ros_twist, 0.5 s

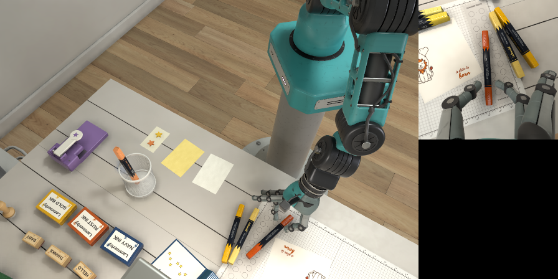R 264 485 806, 42 20 -89, 49 -87 4, 21, tips 0 -18 122, 19 85 110, 0 17 123, -19 85 110. Camera 492 769 1647, -10 -55 -83, -98 19 -1

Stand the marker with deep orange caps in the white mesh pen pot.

twist: {linear: {x: -0.001, y: 0.001, z: -0.048}, angular: {x: 0.00, y: 0.00, z: 0.00}}
gripper: {position: 0.021}
thumb: {thumb_x: 0.000, thumb_y: 0.000, thumb_z: 0.000}
index: {index_x: 0.000, index_y: 0.000, index_z: 0.000}
middle: {middle_x: 0.000, middle_y: 0.000, middle_z: 0.000}
ring: {ring_x: 0.000, ring_y: 0.000, ring_z: 0.000}
